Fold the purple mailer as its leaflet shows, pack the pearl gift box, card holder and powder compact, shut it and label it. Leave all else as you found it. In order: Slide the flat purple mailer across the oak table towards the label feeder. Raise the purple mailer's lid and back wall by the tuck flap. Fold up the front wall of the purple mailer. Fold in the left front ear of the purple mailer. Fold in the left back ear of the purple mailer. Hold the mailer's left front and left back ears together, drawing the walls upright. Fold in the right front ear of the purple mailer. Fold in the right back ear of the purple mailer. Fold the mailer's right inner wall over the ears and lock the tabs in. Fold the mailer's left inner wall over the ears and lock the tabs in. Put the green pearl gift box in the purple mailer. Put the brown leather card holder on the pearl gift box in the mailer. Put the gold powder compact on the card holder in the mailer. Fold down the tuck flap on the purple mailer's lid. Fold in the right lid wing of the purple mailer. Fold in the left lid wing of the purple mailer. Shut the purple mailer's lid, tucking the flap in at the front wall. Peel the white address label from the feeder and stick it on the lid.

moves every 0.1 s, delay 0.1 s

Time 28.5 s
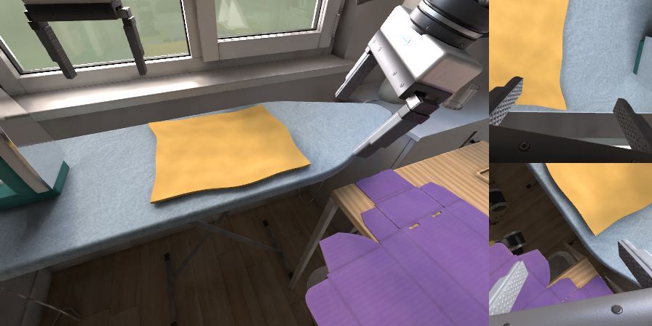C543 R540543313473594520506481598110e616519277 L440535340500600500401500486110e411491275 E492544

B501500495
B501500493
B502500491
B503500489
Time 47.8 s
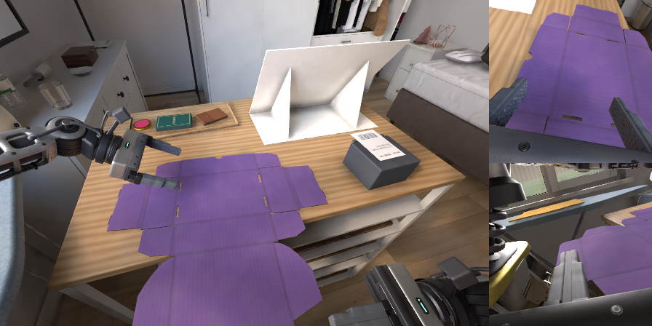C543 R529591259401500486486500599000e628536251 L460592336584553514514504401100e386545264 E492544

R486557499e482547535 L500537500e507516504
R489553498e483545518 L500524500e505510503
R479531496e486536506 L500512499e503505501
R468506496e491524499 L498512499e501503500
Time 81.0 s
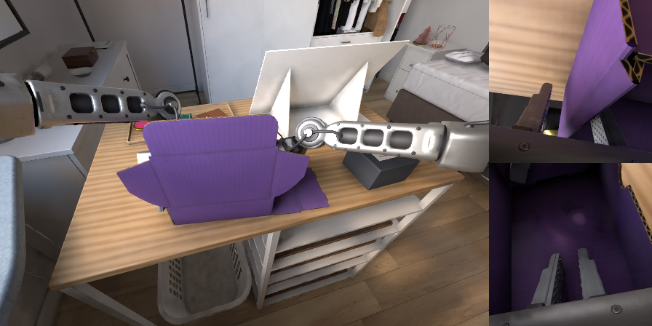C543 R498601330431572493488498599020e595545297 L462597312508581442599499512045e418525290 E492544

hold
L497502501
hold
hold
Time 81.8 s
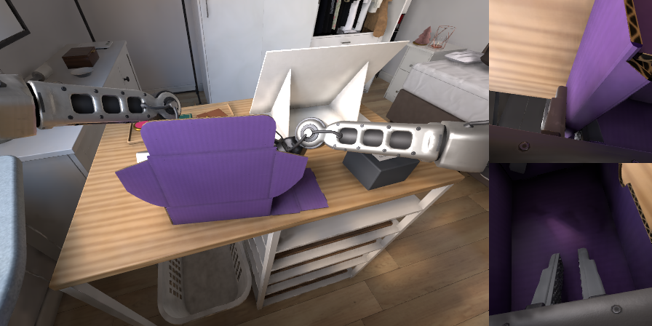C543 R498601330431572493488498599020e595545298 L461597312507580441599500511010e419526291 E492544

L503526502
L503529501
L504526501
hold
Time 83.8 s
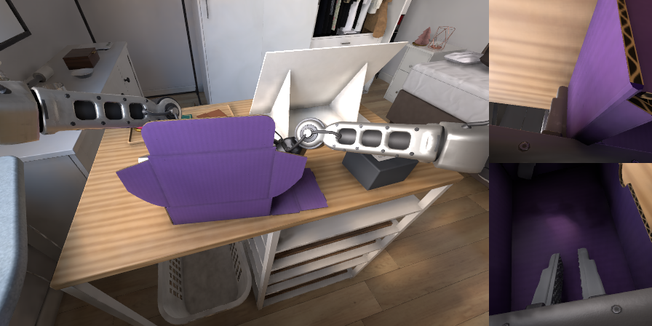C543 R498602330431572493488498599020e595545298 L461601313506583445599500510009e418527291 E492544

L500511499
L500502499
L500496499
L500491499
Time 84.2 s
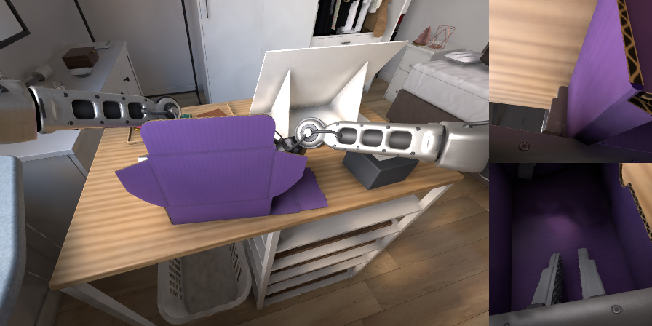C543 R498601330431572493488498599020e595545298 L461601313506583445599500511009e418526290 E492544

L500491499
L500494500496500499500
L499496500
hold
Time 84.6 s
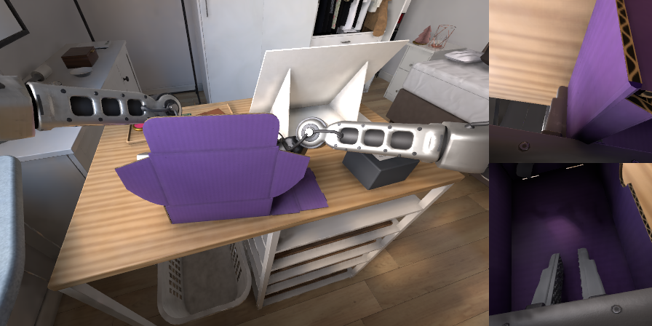C543 R497601329430571493488498599020e596545297 L461599312504583444599502510009e418525290 E492544

L500497500
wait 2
L500498501496500497509
L500499502
L501498502
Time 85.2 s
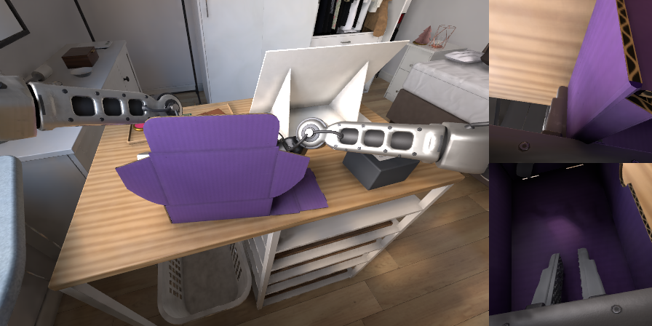C543 R498601329430572493488498599020e596545297 L461599312505582443600501510018e418525290 E492544

L500500502498500499500
hold
hold
hold
hold
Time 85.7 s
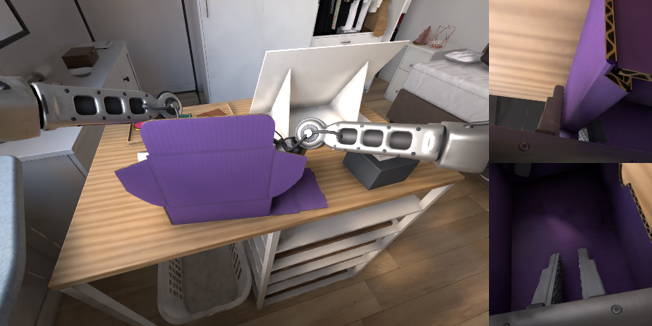C543 R497601329431572493488498599020e595545297 L461598313506581442600500510018e419526291 E492544

L498501501
hold
hold
hold
L499502500500500500490
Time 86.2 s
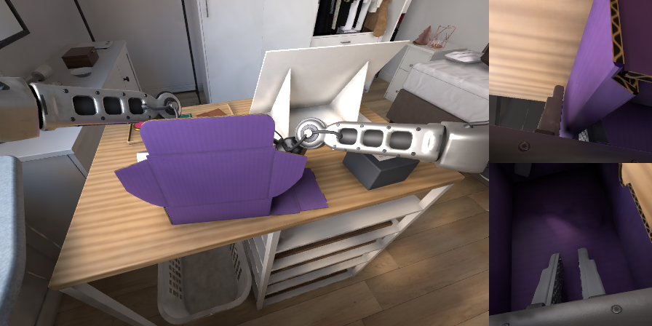C543 R497601329431572493488498599020e595545297 L461598313506581442600500510018e419526291 E492544

L499504499
L500504499499499500500
hold
hold
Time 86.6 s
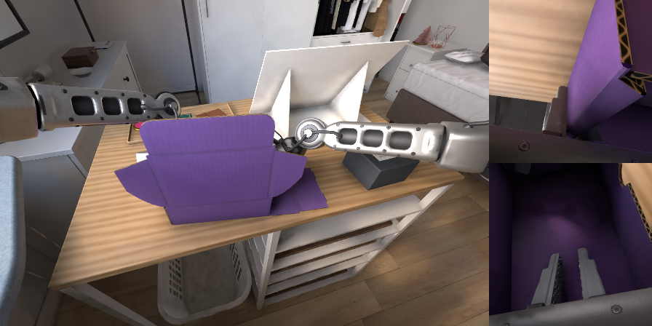C543 R497601329431572493488498599020e595545297 L460598312506581442599500511009e418526291 E492544

L500506499
L500511499
L500516499e503505501
L500522499
L500525499
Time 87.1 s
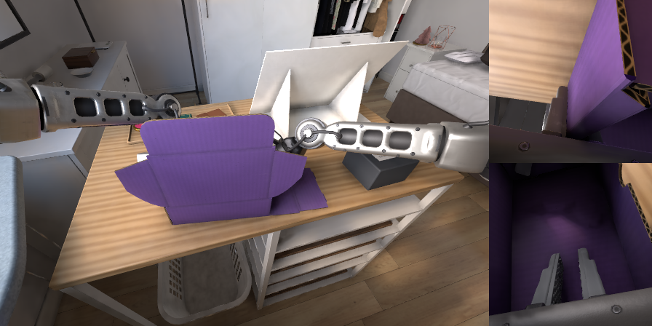C543 R497601330431572493488498599020e595545298 L460600313506581442599500510009e419527291 E492544

L500524499499500500500
L500522498
hold
hold
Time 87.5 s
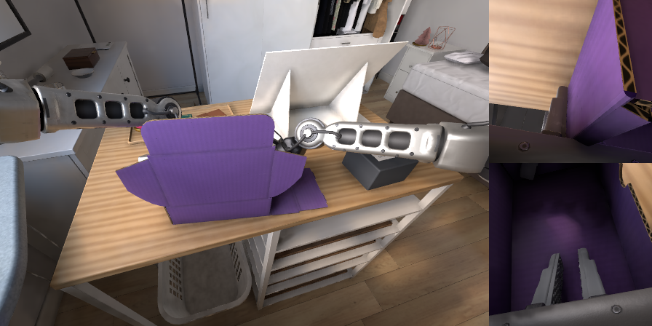C543 R497601330431572493488498599020e595545298 L460601314506584446599500510009e418526291 E492544

L500519496494500499540
L500518496494500499540
L500518496494500500540
L500517495493500500515
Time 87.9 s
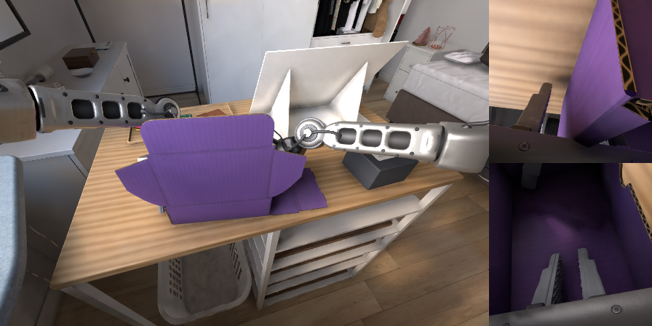C543 R497601330431572493488498599020e595545298 L460602314507585447599499511049e418526291 E492544

hold
hold
L499516495491501501500
hold
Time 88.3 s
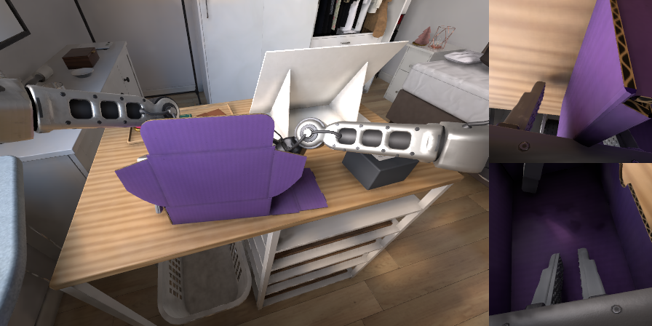C543 R497601330431572493488498599020e595545298 L461602314507585448599499511060e418526291 E492544

L500511495
L500501495
L499491497495506499500
L499483502501514497500
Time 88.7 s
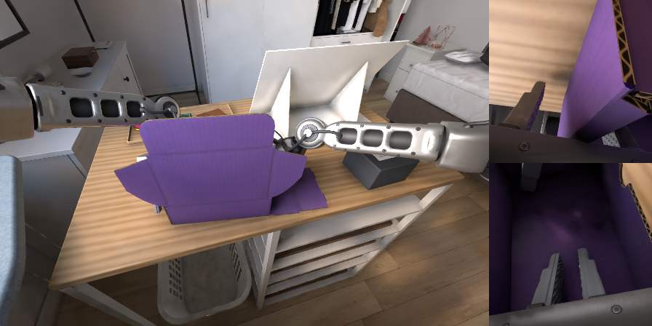C543 R497601329431572493488498599020e595545297 L460599313505584446600499508060e418525290 E492544

L499481509508522495500
L499486514513527493500
L499491516515529492500
L500492516516530492500
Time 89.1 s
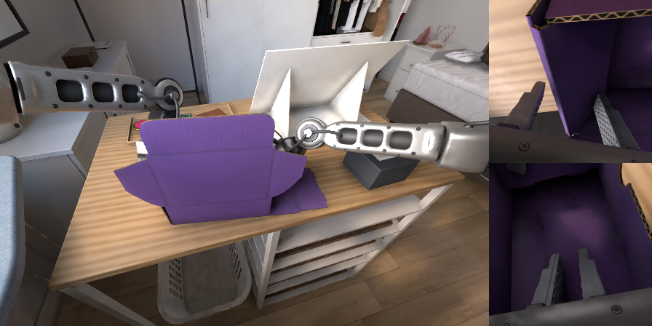C543 R497601329431572493488498599019e595545297 L460593317497591459597492475061e417520289 E492544

L500494513512523494500
L499498507506511497500
hold
hold
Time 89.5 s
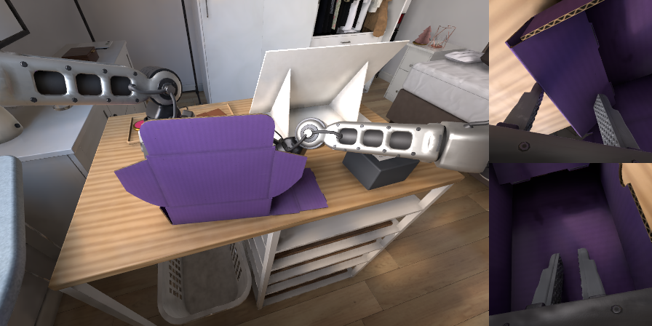C543 R497601329431572493488498599019e595545297 L460590321494596474585491449061e414516287 E492544

hold
R501508497498501497500 L499505496494491503484
R500500498499502495500 L499507492489482505500
R500499496 L499509489488479506500
R500499496 L500508488488478506500
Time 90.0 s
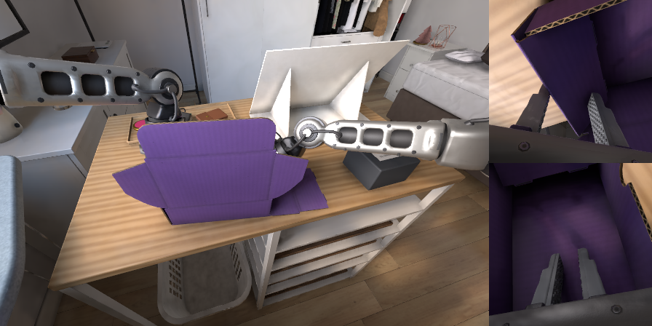C543 R497601328434575494490499599020e595542297 L460592318496593463593491465045e416518288 E492544

R501504496 L501507489488478507500e508506504
R501509499 L501507490488479506500e506509504
R501513500 L500509490489481505500e502513503
R500516499 L500512492490484505500e501513501
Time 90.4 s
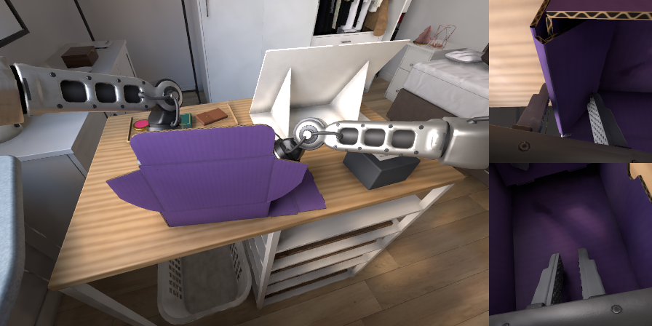C543 R497601328434575494490499599020e595543298 L460594314502585447600496498045e418522290 E492544

R500517499 L500509496494490503500e501508501
hold
L499502501
hold
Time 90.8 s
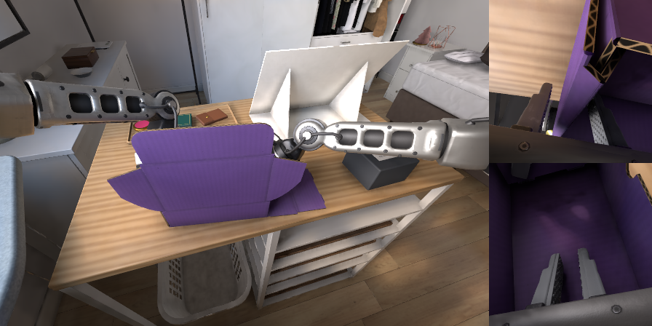C543 R497601328434574494490499599020e595543298 L460597312506581442599500511045e418525291 E492544

hold
hold
L497501499
L496501497500499500500
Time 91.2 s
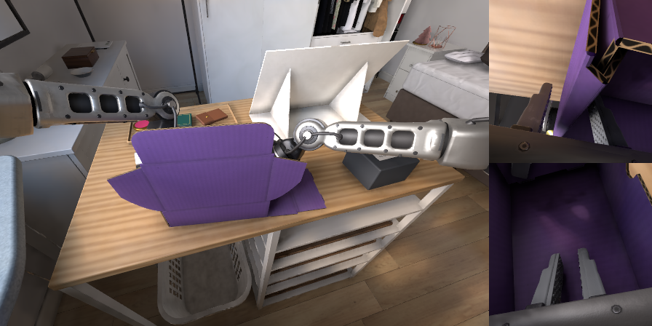C543 R497601328433574494490499599020e595543298 L460597312506581442599500510045e417524290 E492544

L496501498
hold
hold
hold
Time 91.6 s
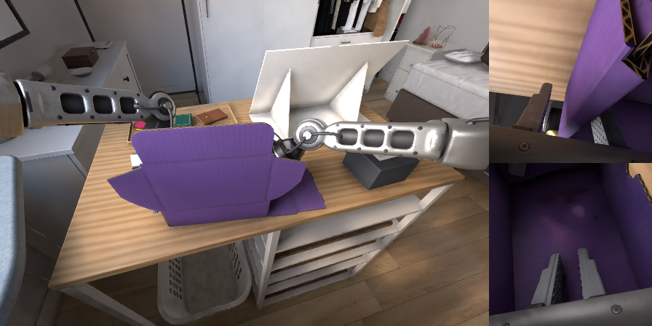C543 R497601328433574494490499599020e595543298 L459597311507581442599500511045e416524290 E492544

L500501501499500500463
hold
hold
L499501502
hold
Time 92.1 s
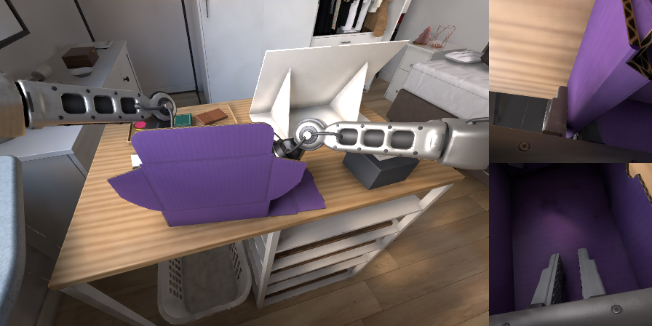C543 R497601328433574494490499599020e595543298 L459597311507581442599500511009e416524290 E492544

L499502502
L499503502
L499504502500500500500
L499508502
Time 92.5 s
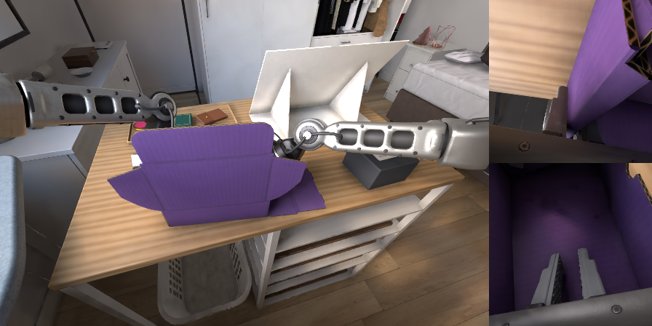C543 R497601328433574494490499599020e595543298 L459597311507581442599500511009e416524290 E492544

L499514502
L498521502
L498527501
L498526500
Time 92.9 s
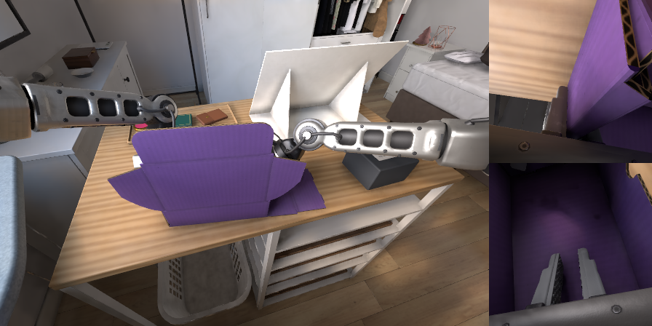C543 R497601328433574494490499599020e595543298 L459600311507581442599500511009e417526291 E492544

hold
hold
hold
L497518497494500504540
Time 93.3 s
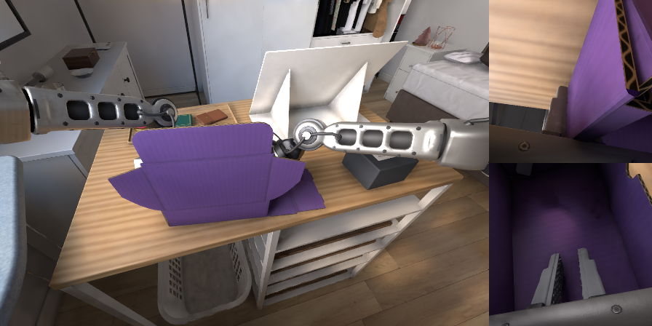C543 R497601329433574495490498599020e595543299 L459601312506583445599500511010e416526291 E492544

R500513499 L496518497494500508540
R501491498498499499500 L496517497494500507540
R503466498498500497500e504478501 L498513497493500502527
R510450503498504492500e504463502 L502501497494500496500
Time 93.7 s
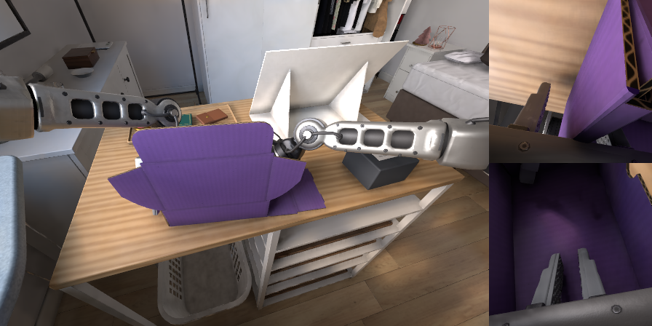C543 R498598327434575493489500599020e596539298 L458601312500584446599508511065e418525291 E492544

R520455504494510484500 L505489497497500492500
R521466503488520483500 L506490505507501496500
R519475502484529485500 L505498516520501503500
R519488503485534486500 L504507520525501506500
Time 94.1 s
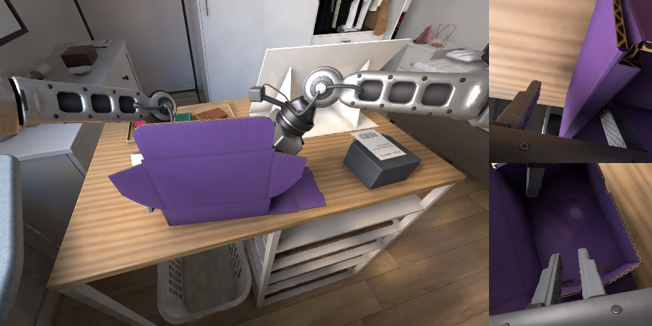C543 R505581328448585495506510599020e597527297 L460598312505586449599501511070e415522288 E492544

R521496504488536487500 L503510519524500506500e500481497
R523502503489537487500 L502514511515500503500e503491500
R525505503490538487500 L501517504
R525507503490538488500 L500514501
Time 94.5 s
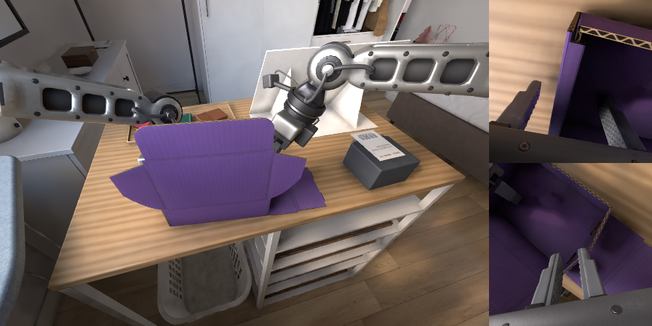C543 R515578329466594501564522573020e597518296 L461602320498598479599505511069e415516288 E492544

R525507504490537488500
R525507505490537487500e495489501
R523505504491535488500e493490502
R514504502494522493500e496495501
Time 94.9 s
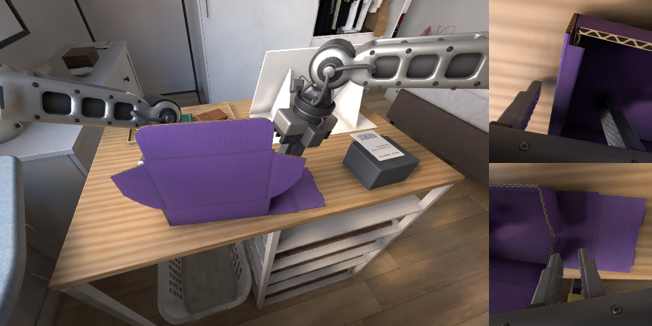C543 R526581330485599501596514524020e596514297 L461603320500598479599503511069e414516288 E492544

hold
hold
R500501501500500500500
hold
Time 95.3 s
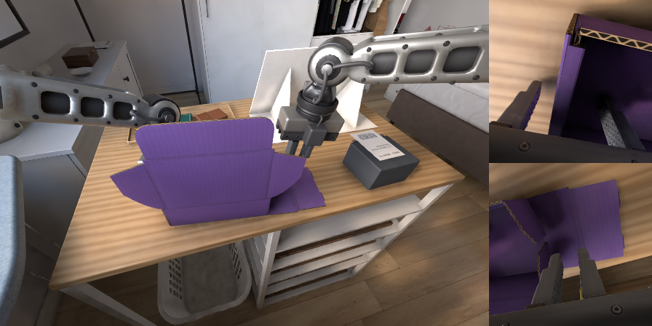C543 R528581330489599499599511511020e596513297 L461602320500598479599502511069e414516288 E492544

hold
R514515505500499499524
R529529508500499498500
R534536509499499498500
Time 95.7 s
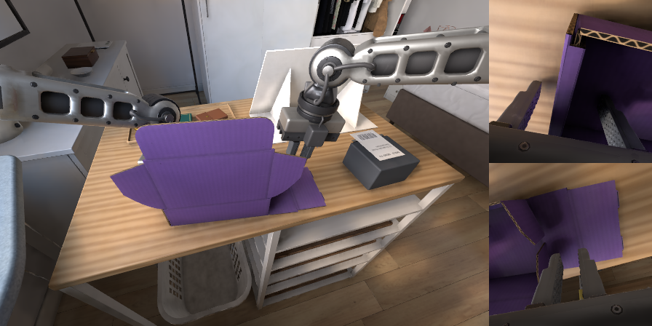C543 R533585331491600500599509512020e599516295 L461602320500598479599502511069e414516288 E492544

R530534508500499498500
R519532506
R508528503500500499500
R500521502
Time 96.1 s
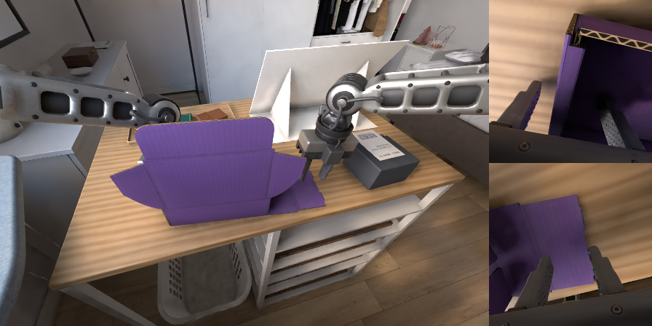C543 R543599334493600499599507513044e602522294 L461602320500598479599502511069e414516288 E492544

R496513501
R492507500
R490502500
R491498500
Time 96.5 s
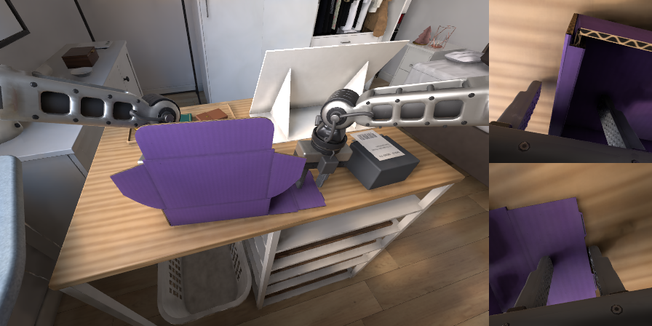C543 R541603334494600500599506513045e600523296 L461602320500598479599502511068e414516288 E492544

R491491500
R488482499499499505500e501491498
R483476499499499509500
R472473497499499512500
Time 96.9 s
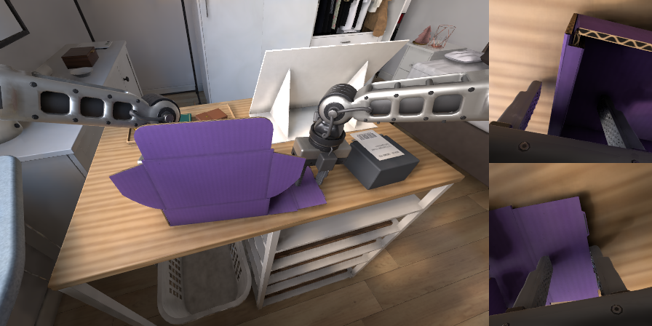C543 R540598334493600499599508512046e600520295 L461602320499598479599503511068e414516288 E492544

R463474496498499513500
R467485496498499510500
R484500499499499505500
R523508504500500497500
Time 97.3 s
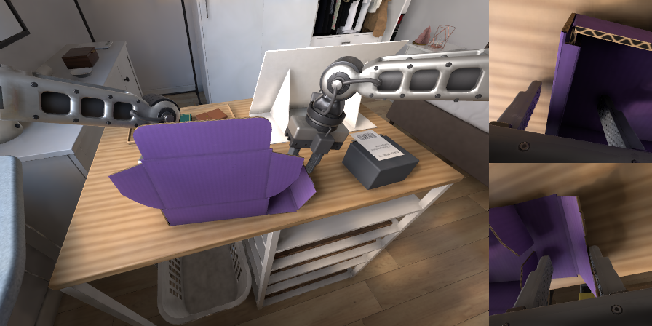C543 R531587333482598498598518513045e600518295 L461602320500598480599503511069e414516288 E492544

R555511508501500491500
R562518509501500490500
R552526508500500492500e515506487
R530521505500500496500
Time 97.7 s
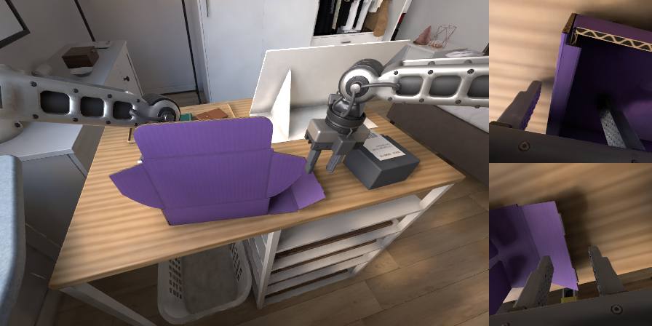C543 R549591335493600500599507513044e606520290 L461602320500598480599502511069e414516288 E492544

R510508503
R501501501
hold
hold
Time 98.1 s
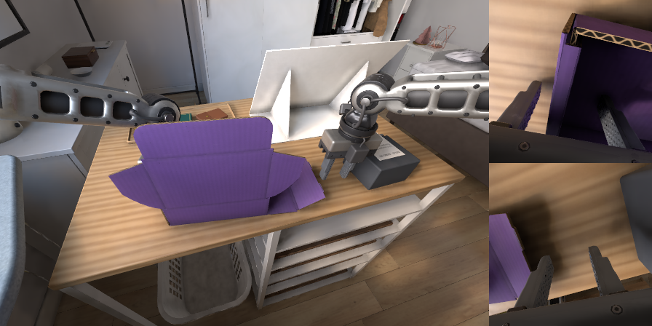C543 R557596335496600500599504513044e608521288 L461602320500598480599502511069e414516288 E492544

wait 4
R500501502500500500460
R500501502500500500460
R500501501500500500465
hold
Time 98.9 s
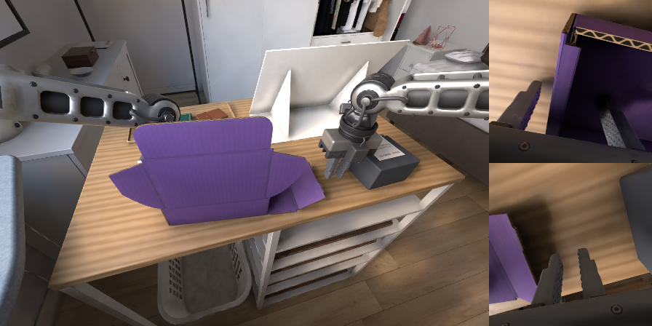C543 R556596336496600500599504513005e608521288 L461602320500598480599502511069e414516288 E492544

R494508501499500499500
R481521500500500497500
R475523499500500497500
R480512499500500498500
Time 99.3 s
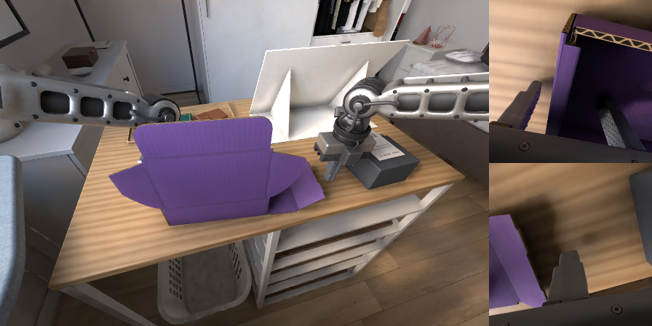C543 R551601335499600500599501513000e603522293 L461602320500598480599502511069e414516288 E492544

R487501500499500504500
R491494499498500512500
R489491499497500520500
R487490499496500527500
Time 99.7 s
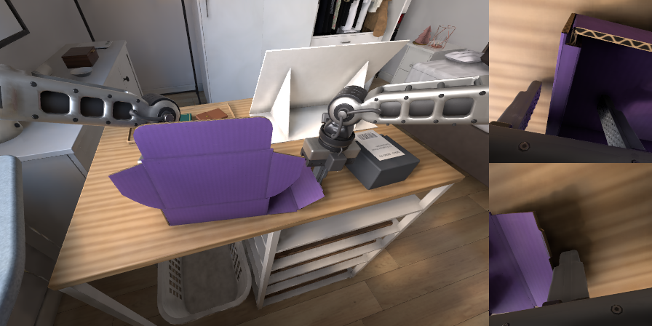C543 R546601334488599499598512513000e606524291 L461602320500598480599502511069e414516288 E492544

R482492499496500531500
R477494499496500532500
R478501499497500526500
R483513500498500515500
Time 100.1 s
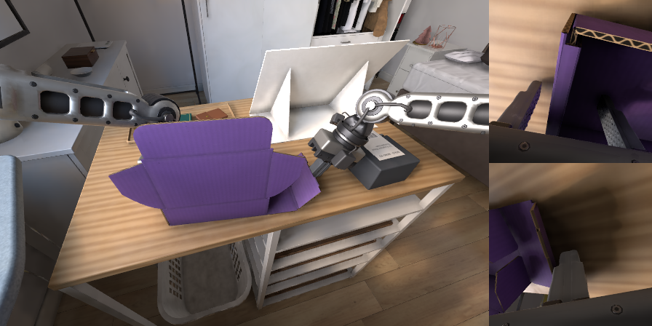C543 R538597333451587493586550511000e611530285 L461602320500598480599502511069e414516288 E492544

R486512500499500506500
R490499500500500501500
R491486499500500497500e498489503
R488479499500500494500e495483507
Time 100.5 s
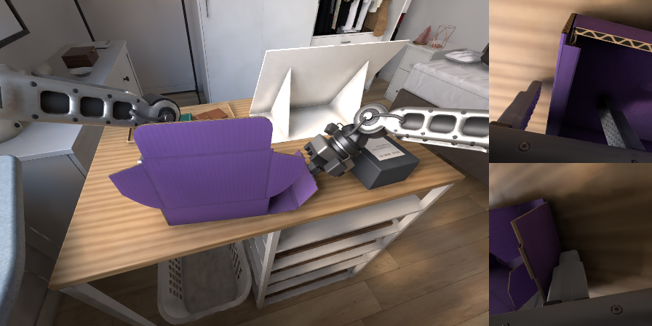C543 R532599333440580493579561510000e611532286 L461602320500598479599502511068e414516288 E492544

R483477498501500493500e491481509
R479479498501500492500e488483512
R481485498500500493500
R489494499
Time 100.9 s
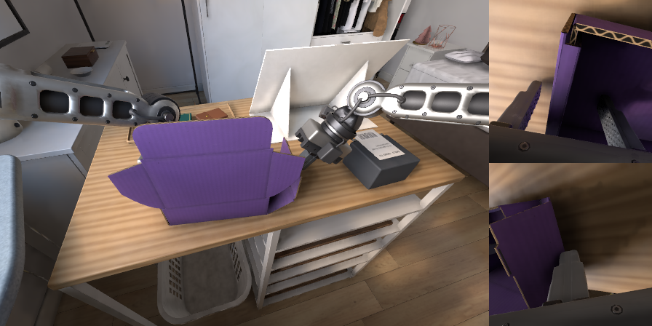C543 R526589332449586494585552511000e607525290 L461602320500598480599503511069e414516288 E492544

hold
hold
hold
R497506499499500504540
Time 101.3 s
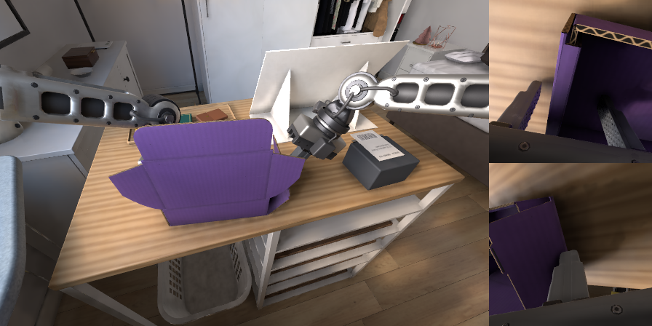C543 R524588332450586494586551511000e606525290 L461603320500598480599502511069e414516288 E492544

R494508498499500509540
R486506496498500509540
R477500495498500506513
R473496495499499501500
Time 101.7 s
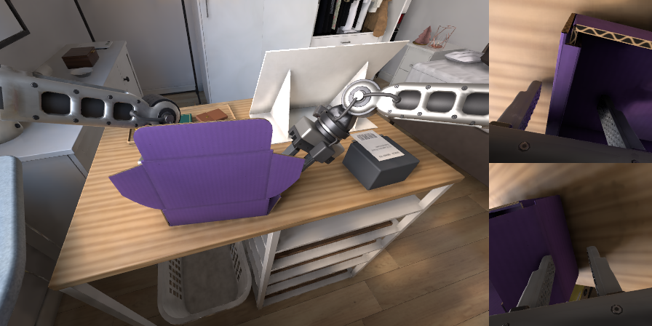C543 R520588331440580494579560510044e607528290 L461603320500598480599502511069e414516288 E492544

R472494497500499495500
R473498498502499482500
R476507497502499469500e444465533
R486518495495498460500e427469534
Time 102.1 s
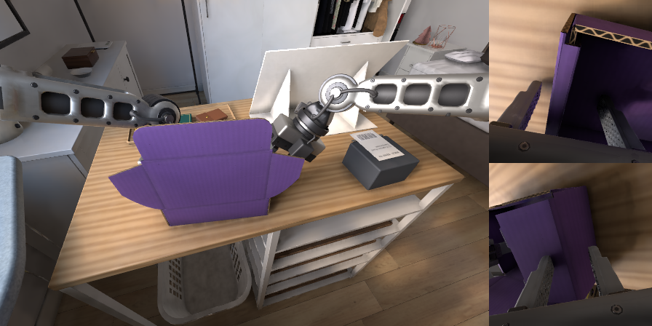C543 R509586329454589494588546512043e592519301 L461603320500598480599503511069e414516288 E492544

R497525493487497459500e420486529
R504523488478496470500
R508517482472497483500
R514513479470499491500
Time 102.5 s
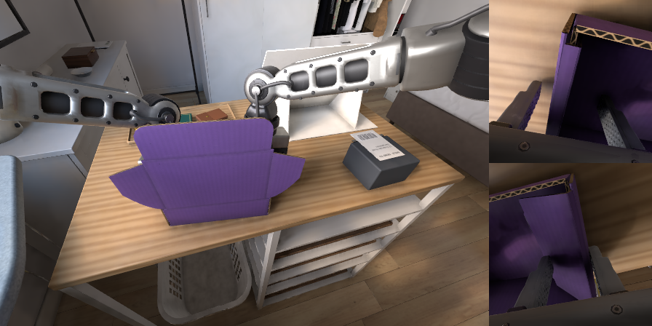C543 R508594325501596471599503512044e566520310 L461602320500598480599502511069e415516288 E492544

R517510480472500495500
R513506488482500497500
hold
hold
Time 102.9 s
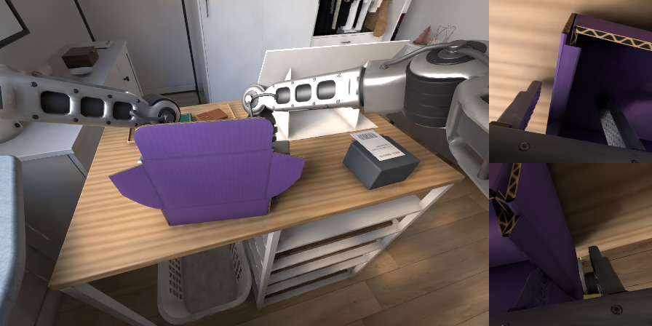C543 R512597318506582443599501512044e564527310 L461602320500598480599502511069e414516287 E492544

R501502501
R501502501500500500464
hold
R502502502
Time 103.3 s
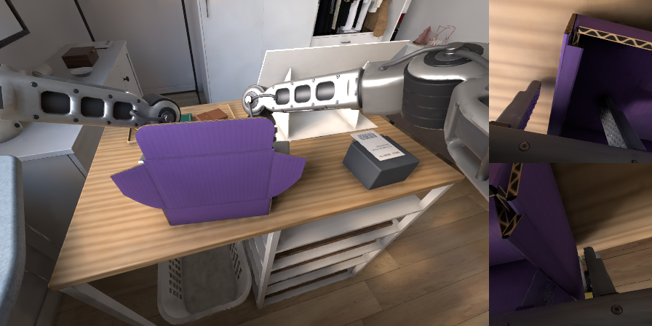C543 R513597318507581442599500512012e564527310 L462602320501598480599502511069e414516288 E492544

hold
R499502502
R499504502
R499506502500500500497
